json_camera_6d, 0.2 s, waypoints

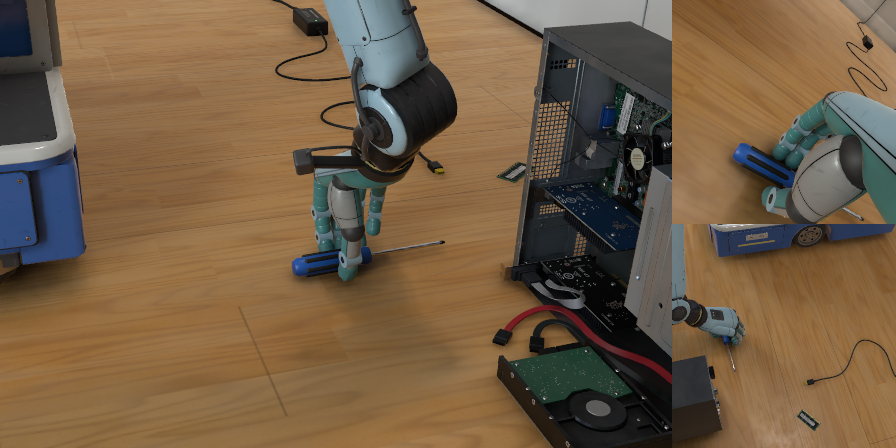R 5 36 1103, -3 88 48, -32 -46 83, 32, tips 18 31 148, 25 81 150, 5 80 149, -15 81 145, -33 84 130. Camera 573, 3 -88 -47
{"arm": {"position": [0.005, 0.036, 1.103], "rotation": [-0.948, 0.131, -0.291, -0.318, -0.460, 0.829], "gripper": 0.032, "thumb": [0.018, 0.031, 0.148], "index": [0.025, 0.081, 0.150], "middle": [0.005, 0.080, 0.149], "ring": [-0.015, 0.081, 0.145], "little": [-0.033, 0.084, 0.130]}}

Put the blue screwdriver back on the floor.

{"arm": {"position": [0.005, 0.036, 1.103], "rotation": [-0.949, 0.143, -0.280, -0.314, -0.461, 0.830], "gripper": 0.036, "thumb": [0.018, 0.029, 0.148], "index": [0.025, 0.083, 0.150], "middle": [0.005, 0.082, 0.149], "ring": [-0.015, 0.084, 0.145], "little": [-0.033, 0.086, 0.130]}}
